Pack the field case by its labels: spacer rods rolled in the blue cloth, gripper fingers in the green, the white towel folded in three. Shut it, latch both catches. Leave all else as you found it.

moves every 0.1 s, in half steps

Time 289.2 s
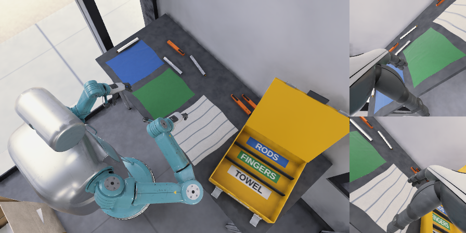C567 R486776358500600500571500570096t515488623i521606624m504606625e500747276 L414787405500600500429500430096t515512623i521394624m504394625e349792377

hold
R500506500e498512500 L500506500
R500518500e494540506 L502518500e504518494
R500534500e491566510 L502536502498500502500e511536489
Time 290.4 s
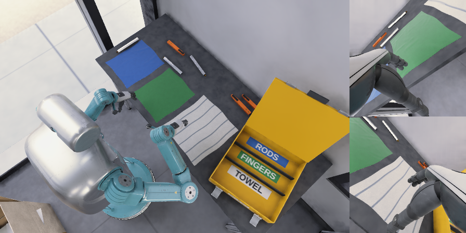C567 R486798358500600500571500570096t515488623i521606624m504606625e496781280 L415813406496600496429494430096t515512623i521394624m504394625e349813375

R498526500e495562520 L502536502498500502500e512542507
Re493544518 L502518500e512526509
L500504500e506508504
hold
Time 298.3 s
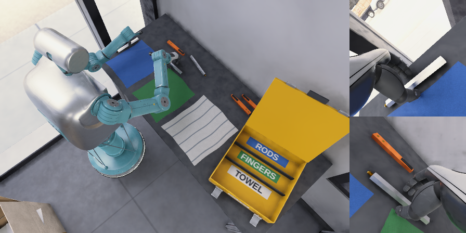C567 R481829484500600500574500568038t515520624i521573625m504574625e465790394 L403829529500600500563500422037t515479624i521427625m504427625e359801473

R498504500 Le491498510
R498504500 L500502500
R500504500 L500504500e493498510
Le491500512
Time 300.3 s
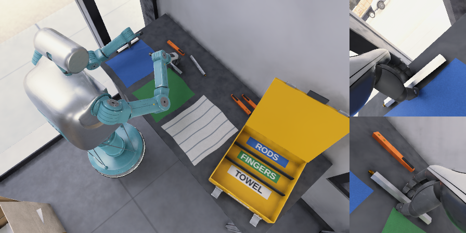C567 R481830484500600500574500568026t515527625i521568625m504568625e464791394 L403830529500600500563500422028t515475624i521431625m504432625e356801476

Rt500505500i500495500m500495500 Lt500497500i500504500m500505500
Rt500505500i500495500m500495500 Lt500497500i500504500m500505500
Rt500501500i500495500m500495500 Lt500497500i500504500m500505500
Ri500495500m500495500 Lt500496500i500504500m500505500
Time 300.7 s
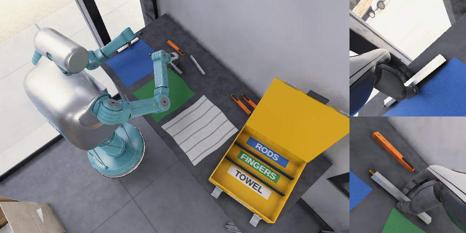C567 R481830484500600500574500568018t515530625i521563626m504563626e464791394 L403830529500600500563500422020t515472624i521436625m504438625e356801476

Rt500505498i500498499m500499499 Lt500496500i500504500m500502500
Rt501512497i500496499m500499499 Lt500501500i500504500m500499500
Rt501518494i500493497m500498498 Li500504500
Rt501518495i499491497m500495498 Lt500496499i500501499m500502499
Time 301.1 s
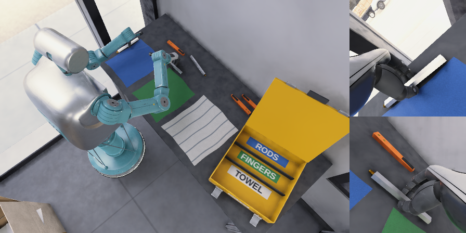C567 R481830484500600500574500568015t515533624i521562625m504563625e464791394 L403830529500600500563500422019t515473624i521440625m504438625e356800476

Rt501516495i499490497m500494498 Lt501489497i500504498m500505498
Ri499490497 Lt501483496i499508497m500506498
Lt501484495m500506498
Lt501485496
hold
R502500500
R502496500 L500496500t502485496i500509497
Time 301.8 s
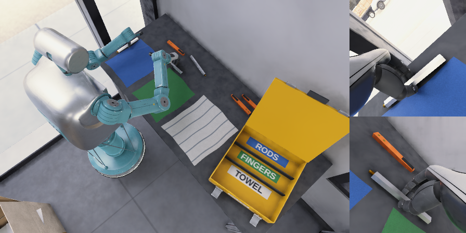C567 R481829484500600500574500568014t515533624i521562625m504562625e464791394 L403830529500600500563500422015t515469624i520440625m504439625e356801476

R500490500 L500492500
R500484500t501509497i500494498m500497498 L500486502e509500488
R500480500t501502499i500498499m500499499 L500482502e515502483
R500478500m500499500 L500480500e515500483
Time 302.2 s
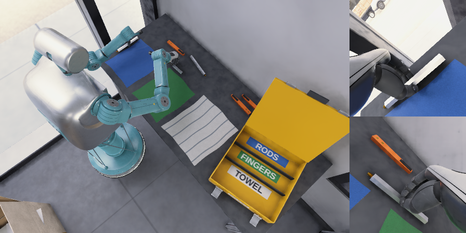C567 R481827484500600500574500568003t516540622i521557624m504559624e465790395 L403828529500600500563500422015t516469624i521440625m504440625e358801474

R500478500t500500501m500501501 L500480500e513498487
R500476500t500502500i500499500m500500501 L502478500e513498487
R500482500t499498502i500500502m500498501 L500484500e511498491
Rt499499502m500497501 L500492500
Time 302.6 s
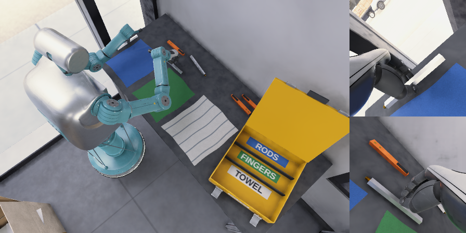C567 R481822484500600500574500568003t516540623i521557624m504559625e466788395 L403823529500600500563500422014t516469624i521440625m504440625e361800472

R500498500t499500501i500498501m500496500 L500498500
Rt500499500i500498500m500501500
Rt500491500i500507500m500508500
R500504500t500485500i500513500m500513500
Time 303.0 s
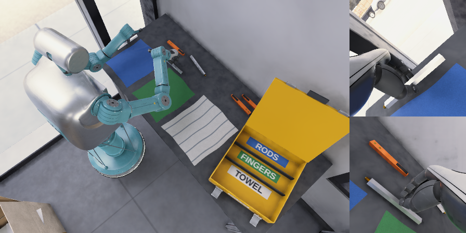C567 R481822484500600500574500568006t515537624i521557626m504559625e466788395 L403823529500600500563500422014t516469624i521440625m504440625e361800472

R500506500t500486500i500514500m500512500
R500508500
R500510500
R500510500
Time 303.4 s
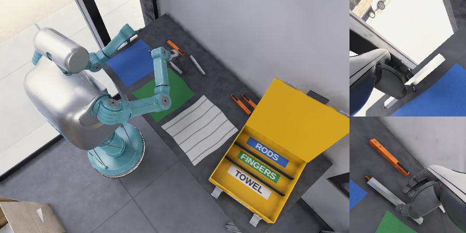C567 R481823484500600500574500568032t515524624i521571626m504570625e466789395 L403823529500600500563500422014t516469624i521440625m504440625e361800472

R500508500
R500508502
R500506502
R500504500
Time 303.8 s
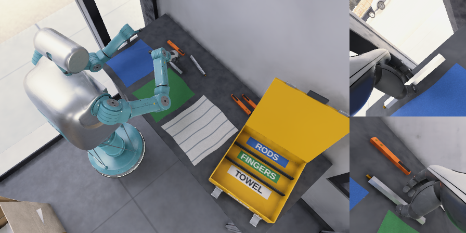C567 R481825484500600500574500568033t515523624i521571626m504571625e465789395 L403823529500600500563500422014t516469624i521440625m504440625e361800472

hold
hold
R500506500
R500510500
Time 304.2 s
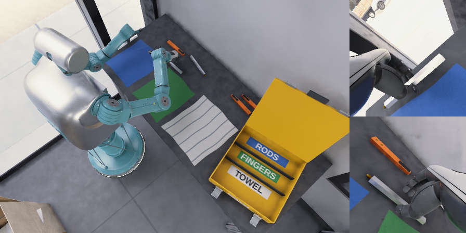C567 R481825484500600500574500568033t515523624i521571626m504571625e465789395 L403823529500600500563500422014t516469624i521440625m504440625e361800472

R500512500
R500512500
R500514500
R500512500
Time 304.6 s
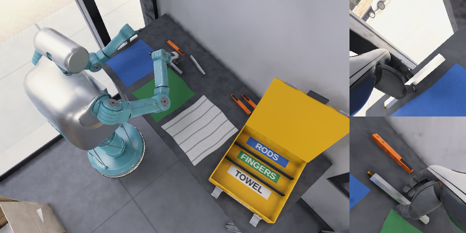C567 R481828484500600500574500568033t515523624i521571626m504571625e464790395 L403823529500600500563500422014t516469624i521440625m504440625e361800472

R500508500
hold
hold
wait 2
R500502500
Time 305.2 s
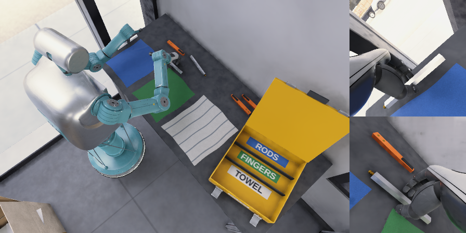C567 R481829484500600500574500568033t515523624i521571626m504571625e464791395 L403823529500600500563500422014t516469624i521440625m504440625e361800472

hold
R500504500
hold
R500502500
R500502500
R500504500
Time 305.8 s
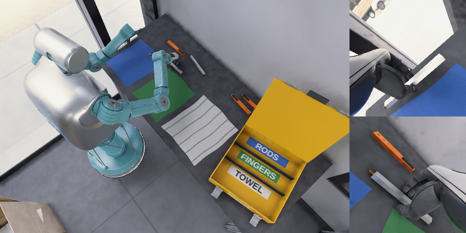C567 R481830484500600500574500568033t515523624i521571626m504571625e464791395 L403823529500600500563500422014t516469624i521440625m504440625e361800472

R500504500500502502500
R500500500500500500500
hold
R500500500500500500500i501500500
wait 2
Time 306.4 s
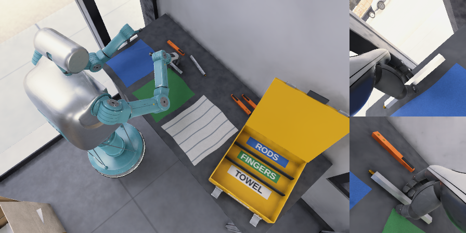C567 R481830484500600500574500567033t515523624i522571626m504571625e464791395 L403823529500600500563500422014t516469624i521440625m504440625e361800472

Rt500500501
Rt500502500i499497500m500497500
R498502498t500505500i499494500m500495500
Rt500506500
R498502498i500494500m500495500
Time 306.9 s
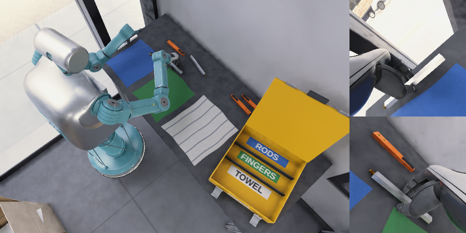C567 R481830484500600500574500567024t515527625i521565626m504566625e464791394 L403823529500600500563500422014t516469624i521440625m504440625e361800472

Rt500505500i500494500m500495500
Rt500505500i500496500m500495500
Rt500505500i500501500m500495500
Rt500503499i500497499m500499499
Rt501510498i500491498m500496499
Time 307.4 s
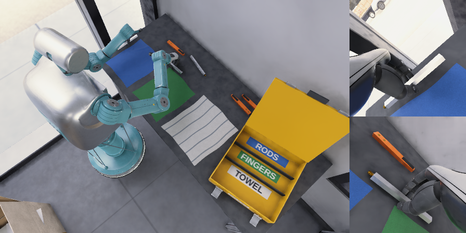C567 R481830484500600500574500567018t515530625i521563626m504562626e464791394 L403823529500600500563500422014t516469624i521440625m504440625e361800472

Rt502516495i500487496m500494497
Rt502517495i500487496
Rt502517495i499488496
Rm501494498
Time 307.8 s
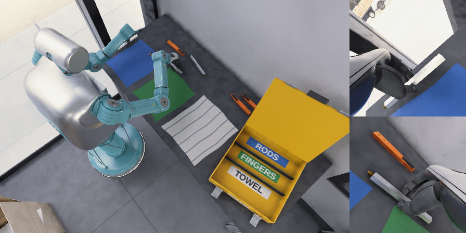C567 R481830484500600500574500567015t515531625i522560625m504561625e464791394 L403823529500600500563500422014t516469624i521440625m504440625e361800472

hold
hold
R500498500 L502492494500506500500
R500492500 L505486486500514500500e501506488
R500482500 L509478479500522500500e499510482
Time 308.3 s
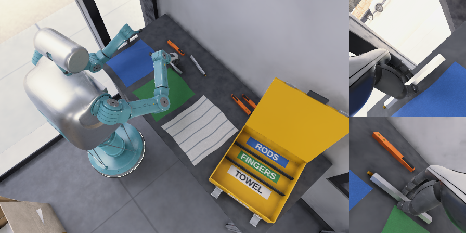C567 R481830484500600500574500567015t515530625i521559625m505561625e464791394 L403822528499600500559500419014t516469624i521440625m504440625e361801471

R500474500 L513474475500528500500e497510482
R500476498 L513478475500530500500e491512489
R500480496 L513484475500530500500e484512497
R500484496 L513492477500530500500e478512505
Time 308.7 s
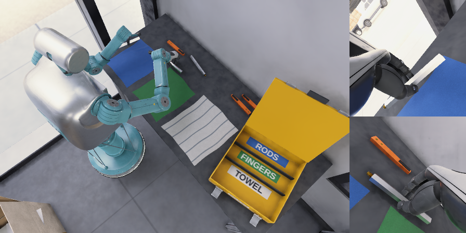C567 R481825484500600500574500567013t515531625i521559625m505560625e465790394 L406817523500600500540500408014t516469624i521440625m504440625e359803468

R498488496 L513498477500530500500e473510512
R498490494500502500500 L511500479498530500500e471508516
R498490494 L511500479498530500500e471506516
R498490494 L513500479500530500500e475506511
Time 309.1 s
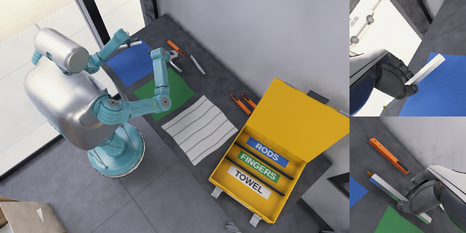C567 R480822483500600500574500567013t515531625i521559625m505560625e466789394 L409817518500600500518500402014t516469624i521440625m504440625e353805471

R498492492 L513502477500530500500
R500492492500502500500 L513502477498530500500
R498490494 L513502479498530500500
R498490494 L513500479500530500500
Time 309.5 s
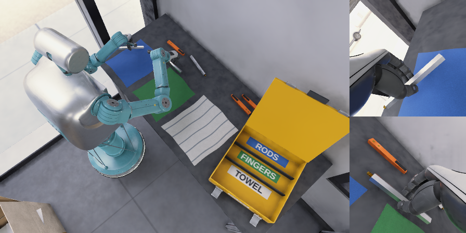C567 R480821481500600500575500566013t515531625i521559625m505560625e466789393 L412818513499600500495500400014t516469624i521440625m504440625e350806471

R498492494 L513500479500530498500
R498492494 L513500479500530498500
R498492494500502500500 L513502479500532500500
R500490494 L511502479500532500500
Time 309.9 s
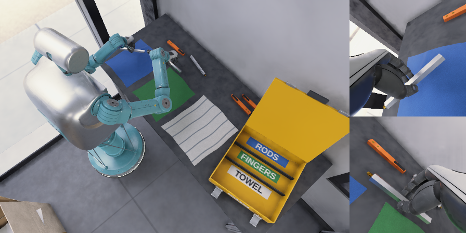C567 R480819480500600500575500566013t515531625i521559625m505560625e467789392 L415818508500600501472501404014t516469624i521440625m504440625e347808471

R498490494 L511502477498530500500
R498490494 L513500477498530500500e483498519
R498492492500502500500 L513500479500530500500e478492533
R498492494 L513504481500530500500e476490535
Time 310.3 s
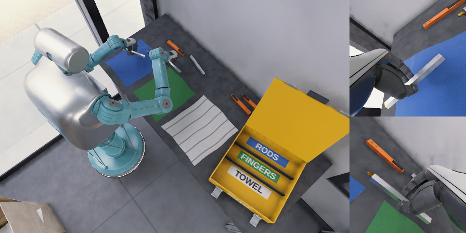C567 R480817478500600501576500565013t515531625i521559625m505560625e467789391 L417818503500600500451500413014t516469624i521440625m504440625e343808475

R496492494 L511508481500530500500e476490531
R496492494498502500500 L511514483500530500500e477494521
R494494492 L509520484498530500500
R492494494500502500500 L507522488498526500500
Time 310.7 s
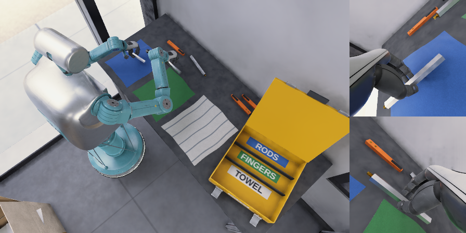C567 R479816477500600500577500564013t515531625i521559625m505560625e468789391 L420822499499600500433500426014t516469624i521440625m504440625e338806479

R494494494 L507522490500522498500
R496496496 L506516492500518498500
R496498496 L502512494500512500500
R498498498500502500500 L500506498500506500500
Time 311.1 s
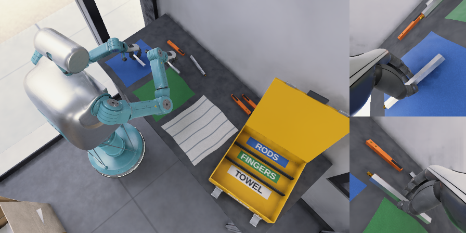C567 R478815476500600500577500564013t515531625i521559625m505560625e468789391 L421825498500600500423500436014t516469624i521440625m504440625e335807479

hold
hold
hold
L500502500
L502504500
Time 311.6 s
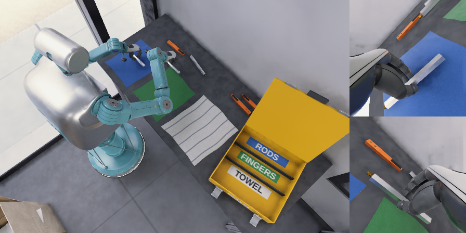C567 R478815476500600500578500563013t515531625i521559625m505560625e468789391 L421826498500600500423500437014t516469624i521440625m504440625e335807479

L500504500
L500504498
L500506498498500500500
L500506500
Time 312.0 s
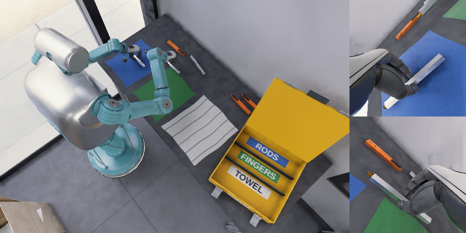C567 R478815476500600500578500563013t515531625i521559625m505560625e468789391 L421827497500600500423500437014t516469624i521440625m504440625e335807479

R500500500 L500504500
L500504500
L500504500
L500504500
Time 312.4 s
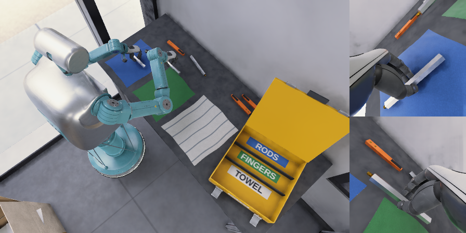C567 R478815476500600500578500563013t515531625i521559625m505560625e468789391 L421828497500600499423500437014t516469624i521440625m504440625e334808479

L500506500
L500506500
L500506500
L500504500
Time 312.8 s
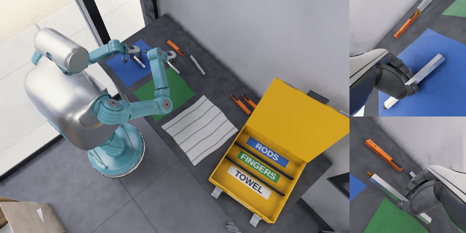C567 R478815476500600500578500563013t515531625i521559625m505560625e468789391 L421830497500600500423500437014t516469624i521440625m504440625e334808478

hold
hold
L498500500500502500500t500492498i500505499m500503499
L498498500t500501500i500501500m500501500
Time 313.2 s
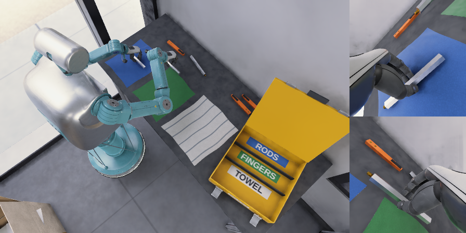C567 R478815476500600500578500563013t515531625i521559625m505560625e468789391 L421830497500600500422500437015t516469624i521439625m504440625e334808478

Li500499500m500499500
Lt500501500i500498500m500498500
Lt500501500i500497500m500497500
Lt500502500i500497500m500497500
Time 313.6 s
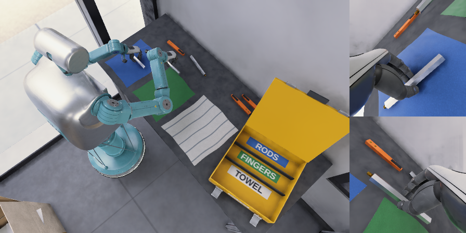C567 R478815476500600500578500563013t515531625i521559625m505560625e468789391 L421830497500600500422500437019t516472625i521437625m504438625e334808479

Lt500508500i500492500m500491500
Lt500507500i500492500m500491500
hold
Li500497500
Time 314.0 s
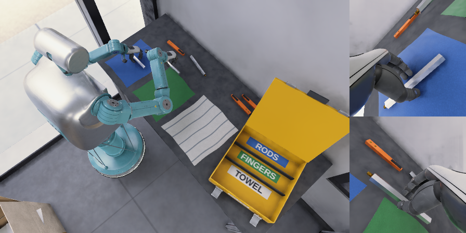C567 R478815476500600500578500563013t515531625i521559625m505560625e468789391 L421830498500600500422500437035t515479624i521428625m504428625e334808479

hold
hold
R494498502 L500484500
R488498505 L498466500502500502500
R475498511 L488454503502498502500
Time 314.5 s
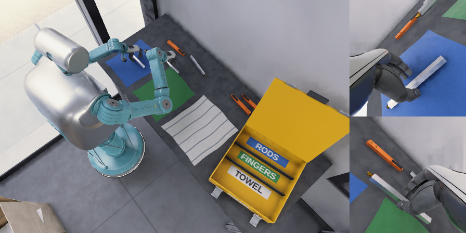C567 R477815476500600500578500563013t515531625i521559625m505560625e467790391 L421827498500600500422500437036t515479624i521428625m504428625e335807479

R463498516 L477450509
R448498525500498500500 L461460516500496500500
R436498530 L447474521500494500500
R430500534 L438484524500494500500
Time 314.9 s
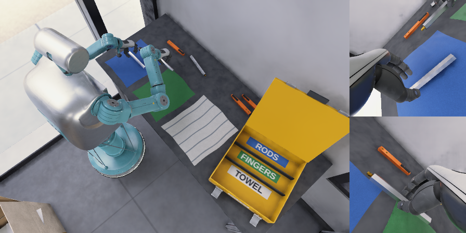C567 R468815480500600500577500564013t515531625i521559625m505560625e462791398 L414818500500600501424500435036t515479624i521428625m504428625e331806482

R428500536 L434486526500494500500
R430500536e463494546 L434486524500494500500
R430500536e463492544 L434486524500494500500
R428504536e458494542 L434488524500494502500
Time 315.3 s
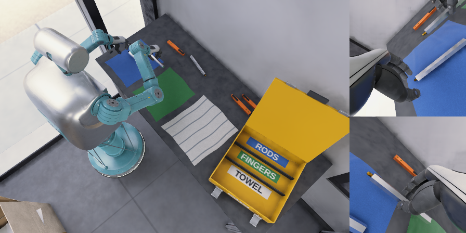C567 R451815489500600500577500564013t515531625i521559625m505560625e454790407 L399815506500600501427501432036t515479624i521428625m504428625e319805484

R428508536e454496541 L434490524500494502500
R430512534e458492538 L431494520
R432516532e468482536 L429496516
R438518530e478474535 L435498514
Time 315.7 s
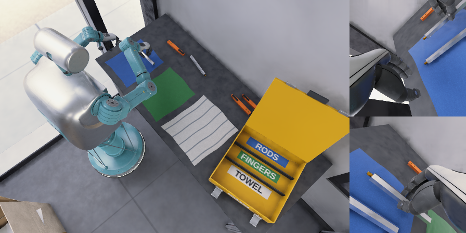C567 R435818497500600500577500564013t515531625i521559625m505560625e445788416 L384813511500600501429500430036t515479624i521428625m504428625e305803484

R448518527e484472531 L445500511
R461514520500500502500e487478523 L457500508
R473508512e489486515 L470500506e466486498
R486504505e494492508 L486500503
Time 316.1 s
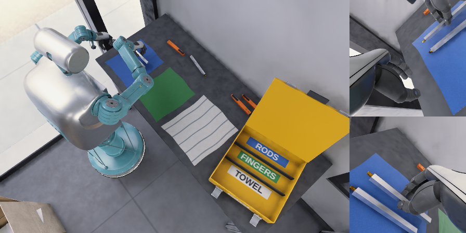C567 R427821501500600500577500563013t515531625i521559625m505560625e442783421 L375813513500600501429500430036t515479624i521428625m504428625e295800483

hold
L500500500
hold
hold
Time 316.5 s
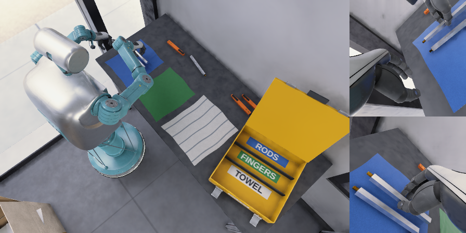C567 R426821501500600500577500564013t515531625i521559625m505560625e442783421 L374813513500600501429500430036t515479624i521428625m504428625e294800483

R500502502
R500504502e504494502
R500506502e508490504
R502506500e508490502
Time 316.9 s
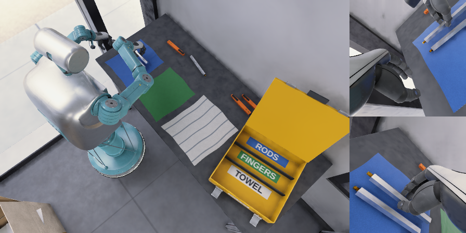C567 R426822502500600500577500564013t515531625i521559625m505560625e443782422 L374813513499600501429500430036t515479624i521428625m504428625e294800483

R500506500e506492502
R500506500e506492502
R500506502e506492504
R500506502e506490504
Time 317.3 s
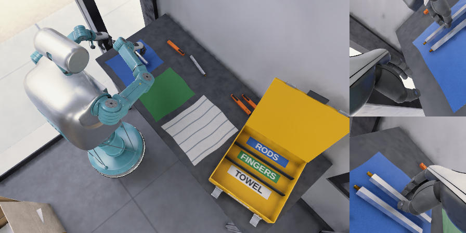C567 R426824502500600500577500564013t515531625i521559625m505560625e444780422 L374813513499600501429500430036t515479624i521428625m504428625e294800483

R500506500e504492502
R502504500e504492502
R500504500e504490504
R500506502e504490504
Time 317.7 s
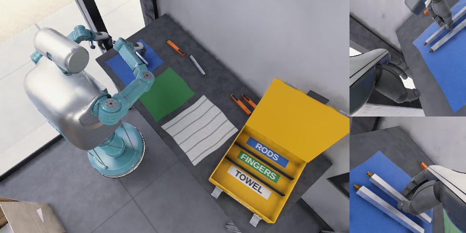C567 R426825502500600500577500563013t515531625i521559625m505560625e445778423 L374813513499600501429500430036t515479624i521428625m504428625e294800483

R500506502e504492504
R500506500e502492504
R500502500500502500500e502494502
R500500500
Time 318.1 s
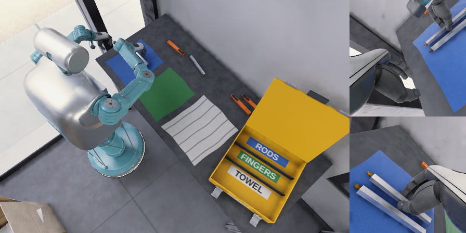C567 R426826502500600500578500563013t515531625i521559625m505560625e445776424 L374813513499600501429500430036t515479624i521428625m504428625e294800483

hold
hold
R498496500t501513496i500492497m500496498
R498496500502498498500t500504499i500497499m500499499e506490502
R500496500t500499500i500501500m500501500
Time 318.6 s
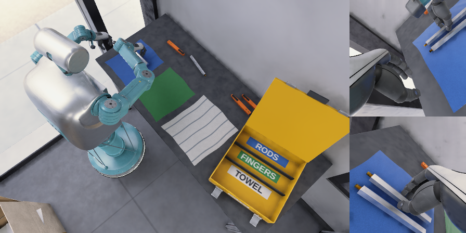C567 R426826502500600500577500563014t515531625i521559625m505560625e446776424 L374813513499600501429500430036t515479624i521428625m504428625e294800483

R502498498500500500500t500499500m500501500
Rt500499500i500502500m500502500
Rt500496500i500506500m500505500
Rt500491500i500511500m500510500
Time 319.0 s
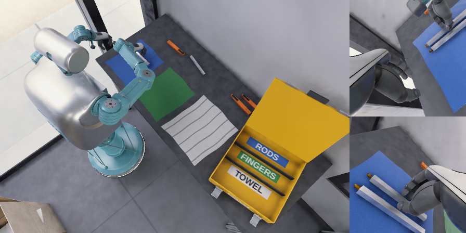C567 R426825502500600500577499563018t515529625i521562625m505563625e446775424 L374813513499600501429500430036t515479624i521428625m504428625e294800483

Rt500493499
Ri500506500
Rt500499500
hold
hold
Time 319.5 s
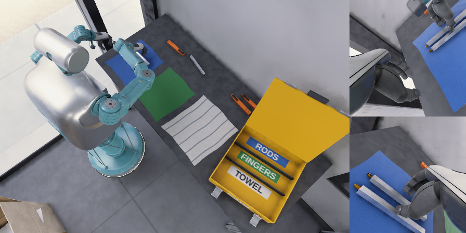C567 R426826502500600500577500563034t515522624i521571625m504571625e446775424 L374813513499600501429500430036t515479624i521428625m504428625e294800483

R500484500t500499500i500501500m500501500e506482504
R506470500e516468507
R522462497e524474499
R539464492498502502500e529488490
